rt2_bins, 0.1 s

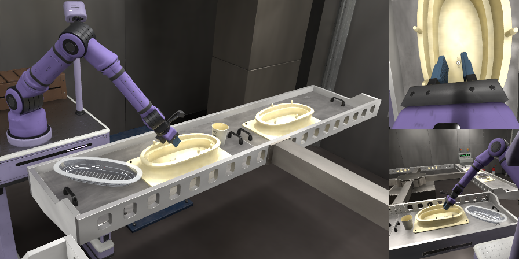R 712 397 1022, -5 64 -77, 100 8 0, 30. Camera 1899 -543 1850, -67 59 -45, 64 77 7

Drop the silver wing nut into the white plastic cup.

0 128 128 115 128 128 130 175
